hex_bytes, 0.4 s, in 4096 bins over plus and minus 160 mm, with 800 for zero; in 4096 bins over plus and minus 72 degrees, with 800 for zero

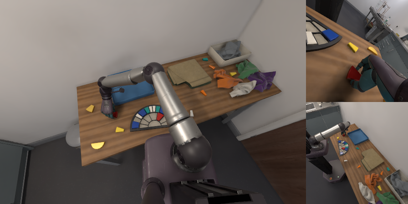R -278 786 349, 0 100 0, 0 0 -100, 20, tips 15 22 125, 15 72 125, 6 43 74, -10 41 66, -21 39 60. Base. Camera 803, 0 87 49, 100 0 0

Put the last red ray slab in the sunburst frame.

8318036E37FF80385CF9480C8937DA81A7737E58017FA7CF8017FE7C480E8087C0800800800
